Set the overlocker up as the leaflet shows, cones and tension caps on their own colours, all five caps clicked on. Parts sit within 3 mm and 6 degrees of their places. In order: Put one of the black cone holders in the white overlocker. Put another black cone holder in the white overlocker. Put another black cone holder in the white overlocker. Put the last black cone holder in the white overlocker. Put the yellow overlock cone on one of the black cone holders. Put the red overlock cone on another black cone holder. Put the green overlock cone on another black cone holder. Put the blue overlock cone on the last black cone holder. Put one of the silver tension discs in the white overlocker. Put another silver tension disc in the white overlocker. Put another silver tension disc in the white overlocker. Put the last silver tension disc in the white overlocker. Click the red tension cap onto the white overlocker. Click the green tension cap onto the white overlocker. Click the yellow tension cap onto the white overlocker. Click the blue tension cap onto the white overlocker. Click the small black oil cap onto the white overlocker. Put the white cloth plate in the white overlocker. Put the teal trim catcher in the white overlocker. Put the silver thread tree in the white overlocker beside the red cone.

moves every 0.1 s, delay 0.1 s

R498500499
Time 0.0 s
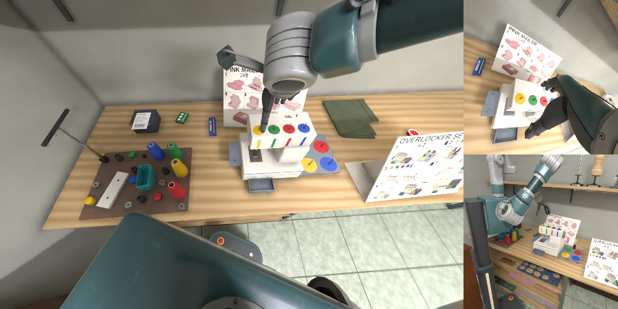C559 R526576331500600500535500593096t515488623i521606624m504606625r487607622l472604602e572484262 E521559

E490500
E465500
R499499500 E437500
E421500
E427500
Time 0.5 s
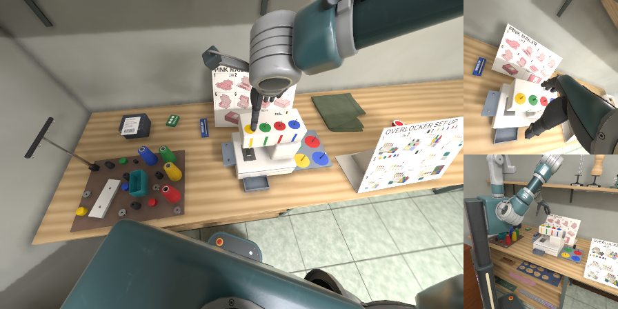C559 R515576333500600500525500597096t515488623i521606624m504606625r487607622l472604602e569484270 E515559

E452500
hold
hold
hold
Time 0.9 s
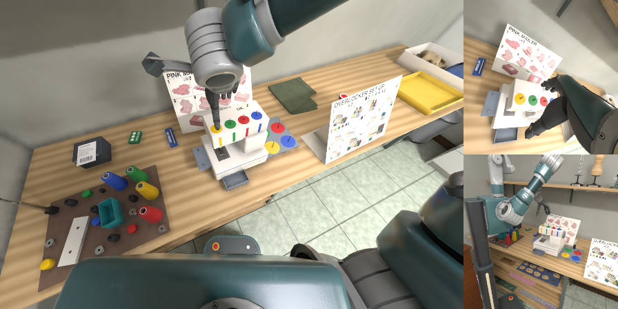C559 R490575334500600500501500600096t515488623i521606624m504606625r487607622l472604602e558484286 E500559

hold
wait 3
Rr500497501
Ri501500500m501500500r500476499l501488505
Ri502500500m502500500r501442481l505457504
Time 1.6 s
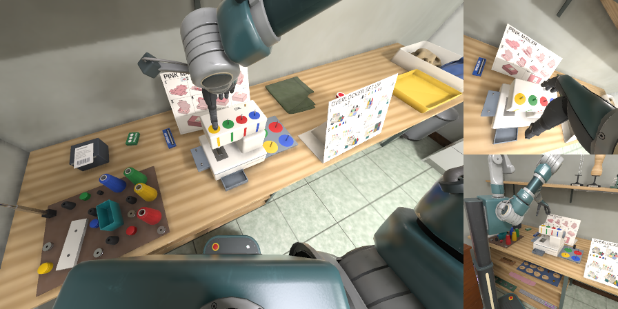C559 R490575334500600500500500600096t515488623i521606624m504606625r487605622l472604602e557484286 E500559

Ri502500500r502440455l507437480
Rr502462451l505450456
Rr501489468l503478458
hold
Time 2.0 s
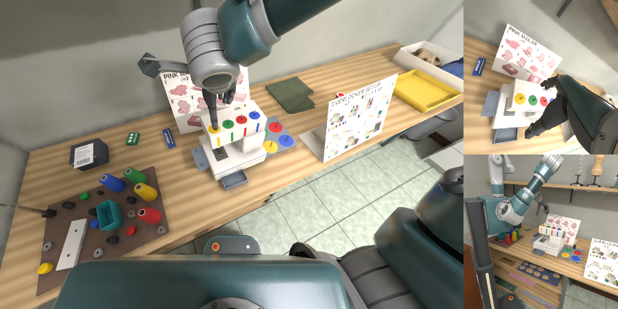C559 R490575334500600500500500600096t515488623i523606624m506606625r489540576l478537575e557484286 E500559

Rr501500497l500502493
R501500500t500503501i500493501m500496500r501501495l500501496
R506502505t500509501i500488501m500491500
R512504511500501500500t500511501i501486501m500488500
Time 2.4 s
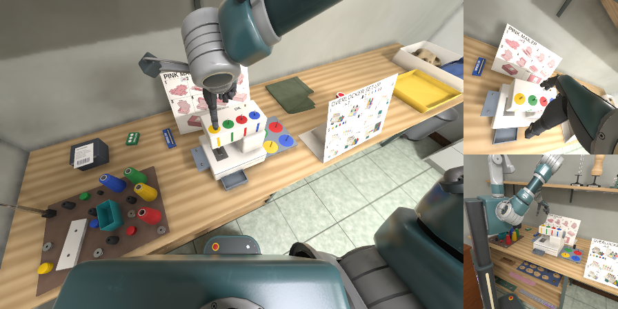C559 R490576334500600500500500600096t515489623i523601625m506604625r490540568l478539561e558484286 E500559

R518505517500502500500t500511500i501488500m500488500e521516512
R521505520500503500500t500512500i500489500m500488500e526521514
R521506519t500512500i500489500m500488500e526522513
R518505517501502500500t500514500i500495500m501488500e522519510
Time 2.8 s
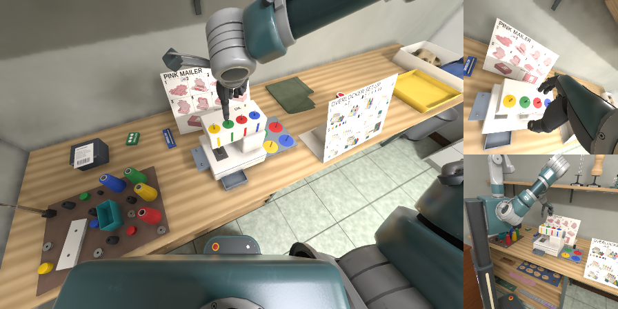C559 R498578342500600499503501600067t515504624i524585626m506588625r490540566l478539560e565489290 E500559

R514503513t500505500i500495500m501495500e516514506
R511502510t500504500i500496500m500495500e511509503
R508502507500501499500t500499500i500499500m500499500e509509503
R505501505t500510499i500496499m500494499r500500499l500500498e508509504
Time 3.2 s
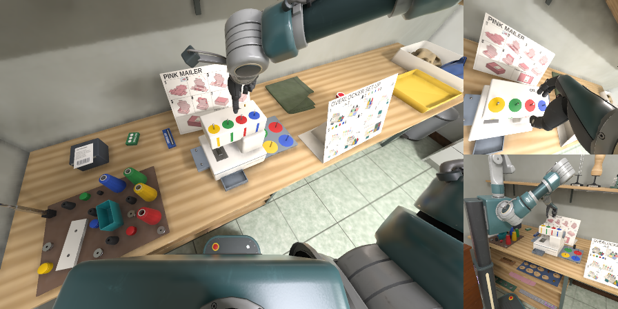C559 R504580347500600500504500600051t515513624i524578626m506579625r490540566l478539560e572495292 E500559

R502501502t500502500i500499500m500498500r499500500l500500499
Rt500508499i500495499m500496499r500500499
R499500498t500498500i500501500m500501500r500500501
hold
hold
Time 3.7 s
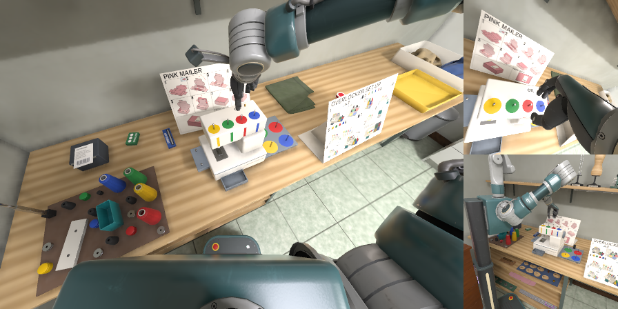C559 R505580348500600500505500600041t515520624i524575625m506575625r490540566l478539559e574497293 E500559

hold
R498499498
hold
hold
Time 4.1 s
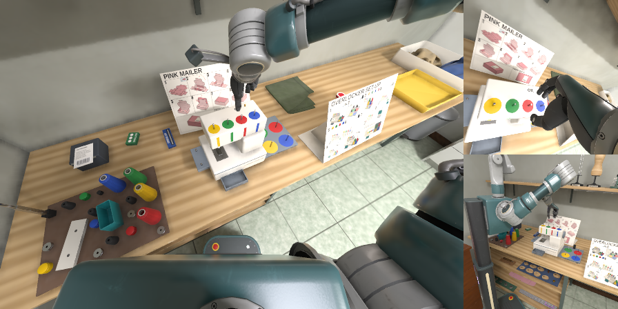C559 R505580348500600500505500600046t515517624i524577625m506577625r490540567l478539559e574497293 E500559

hold
B500500501
B499500506
B498500514
B496500524
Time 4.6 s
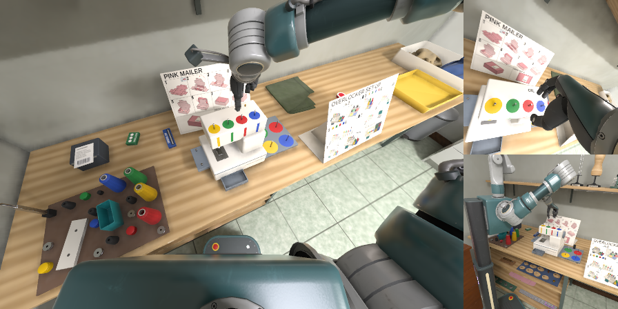C559 R505580348500600500505500600046t515517624i524577625m506577625r490540567l478539559e574497293 E500559

B495500533
B493500542
B492499550
B491499557
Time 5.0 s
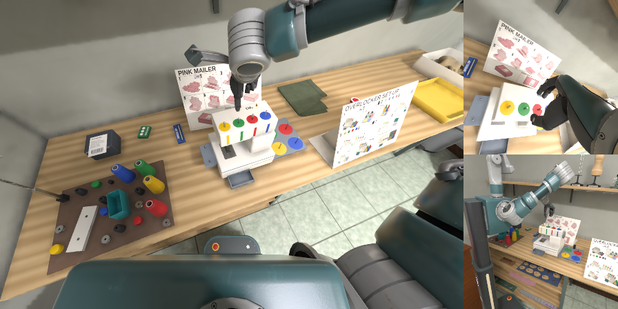C559 R505580348500600500505500600046t515517624i524577625m506577625r490540567l478539559e574497293 E500559

B490499564
B489499570
B488499575
B488499578
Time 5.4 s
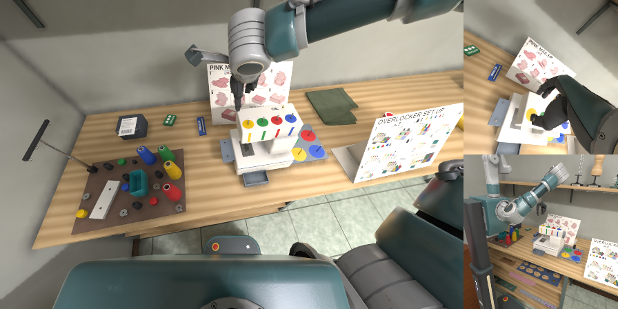C559 R505580348500600499505500600046t515517624i524577625m506577625r490540567l478539559e574497293 E500559

B487499581
B487499584
B486499585
B487499585
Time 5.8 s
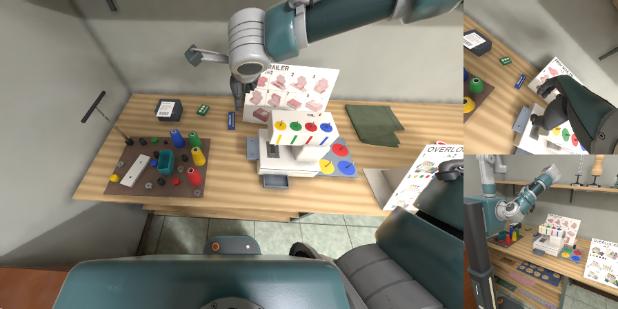C559 R505580348500600499505501600046t515517624i524577625m506577625r490540567l478539559e572497295 E500559

B487499584
B487499582
B487499579
B488499575
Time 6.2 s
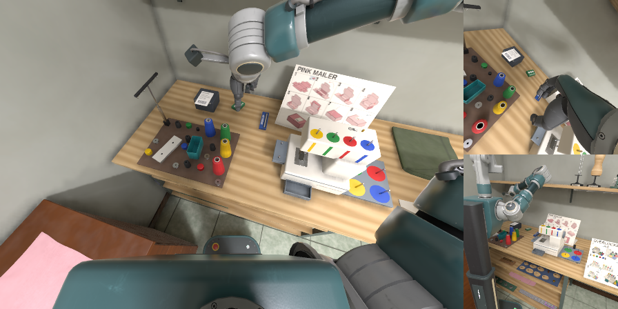C559 R505580348500600499505501600046t515517624i524577625m506577625r490540567l478539559e574497293 E500559

B489499570
B490499564
B491499557
B492499550
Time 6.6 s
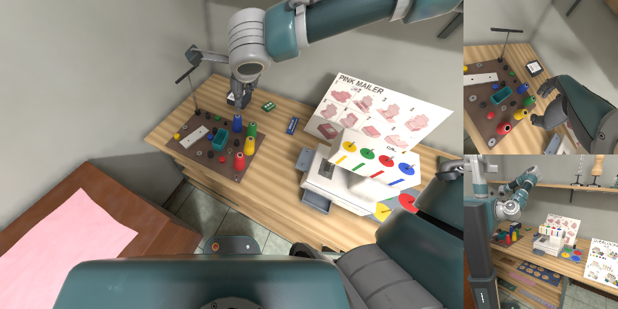C559 R505580348500600500505500600046t515517624i524577625m506577625r490540567l478539559e574497293 E500559

B493500542
B495500533
B496500524
B498500515
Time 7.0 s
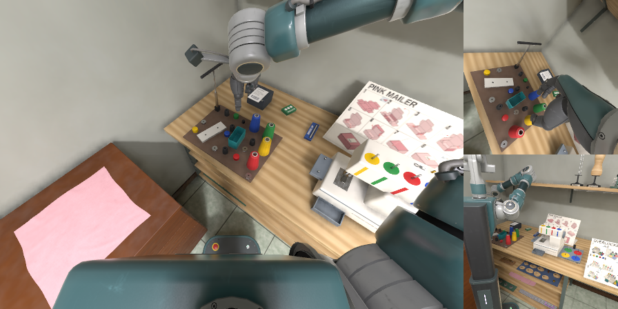C559 R505580348500600500505500600046t515517624i524577625m506577625r490540567l478539559e573497294 E500559

B499500508
B500500510
B500500524
B501501542
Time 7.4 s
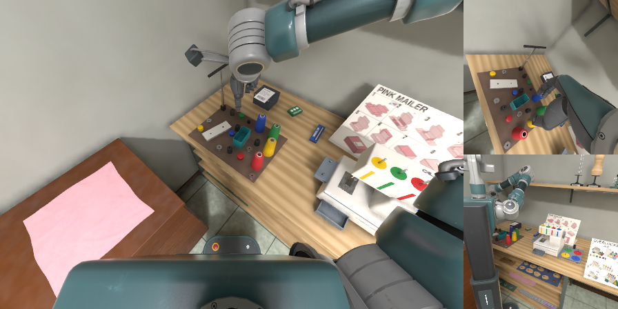C559 R505580348500600500505500600046t515517624i524577625m506577625r490540567l478539559e574497293 E500559

R497500499 B501501557
B501501566
B500501570
B500501568
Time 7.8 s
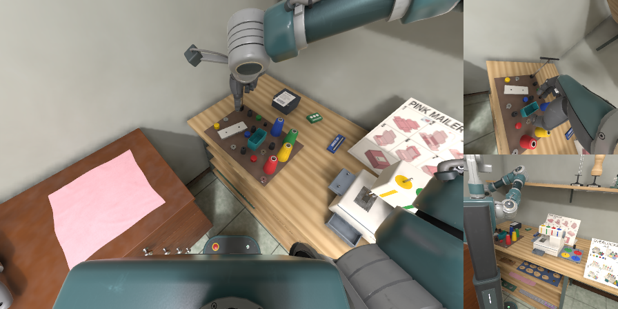C559 R505580348500600499505501600046t515517624i524577625m506577625r490540567l478539559e574497293 E500559

B500501561
B501501549
B501501533
B500500516
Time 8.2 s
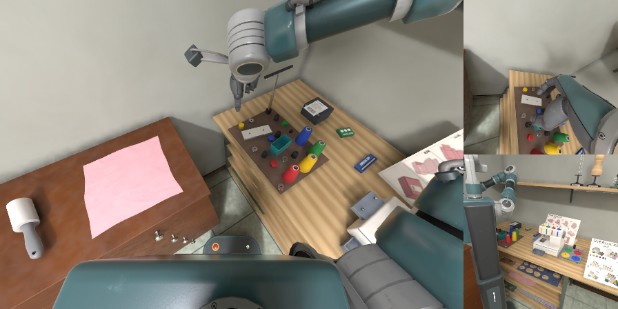C559 R505580348500600500505500600046t515517624i524577625m506577625r490540567l478539559e574497293 E500559

hold
hold
hold
hold
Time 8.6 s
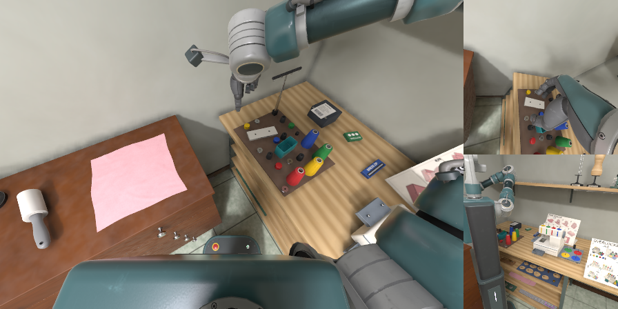C559 R505580348500600499505500600046t515517624i524577625m506577625r490540567l478539559e575497293 E500559

hold
hold
hold
hold
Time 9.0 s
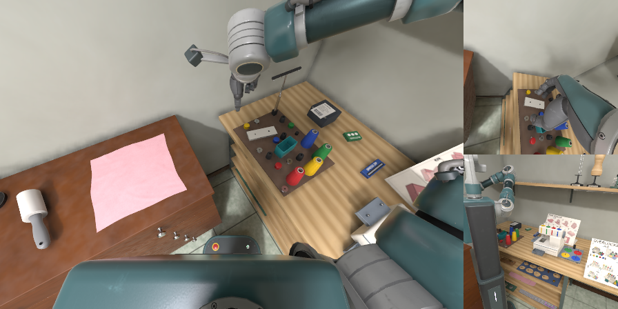C559 R505580348500600499505500600046t515517624i524577625m506577625r490540567l478539559e574497293 E500559

R499502499
R499508499e500509501
R499516499e501517500
R499522499e501523500
R499525499e500525502
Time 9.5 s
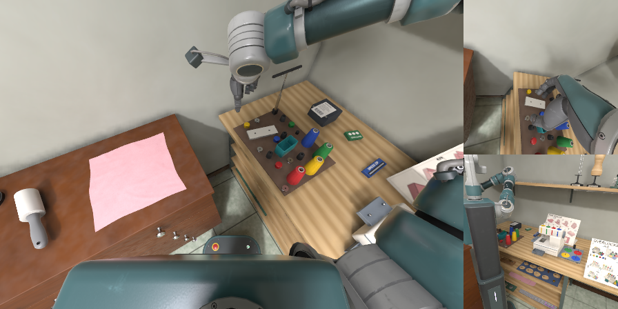C559 R505580348500600499505501600046t515517624i524577625m506577625r490540567l478539559e574497294 E500559

R499525499e500525502
R498524499e500524502
R498522499e500523501
R499521498e501522500
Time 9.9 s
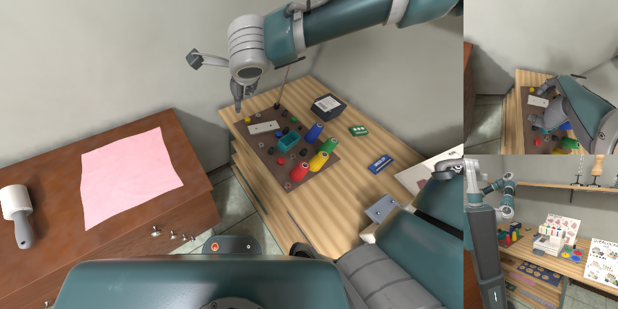C559 R505582348500600499505501600046t515517624i524577625m506577625r490540567l478539559e574498294 E500559

R499520498e501522500
R499519499e501522500
R499520499e501522500
R499520499e501522500
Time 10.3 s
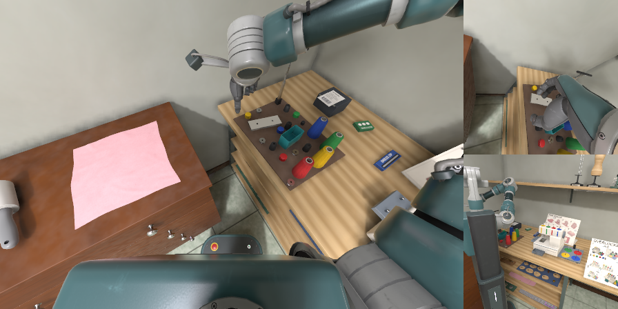C559 R505582348500600500505500600046t515517624i524577625m506577625r490540567l478539559e574498294 E500559

R499521499e500522500
R499520499e501522500
R499516499e501520498
R499509499e501514498
